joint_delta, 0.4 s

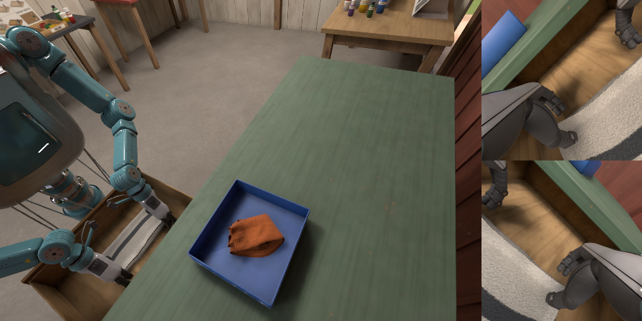R joints 50 24 -77 78 22 -60 66, 510 -118 685, -15 1 -99, 99 -1 -15, 46, tips 14 14 124, 21 75 125, 4 75 125. L joints 38 13 -54 75 10 -65 50, 512 89 685, -15 0 -99, -99 1 15, 45, tips 15 -15 124, 21 -75 125, 4 -75 125. Torso joints 297. Base. Camera 1004 -37 1437, -38 51 -77, 87 48 -10

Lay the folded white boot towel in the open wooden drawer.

R528563520681517374524547t501476500i500527500m500528500 L502548513684515362516546t500524501i500475501m500472500 B500500500
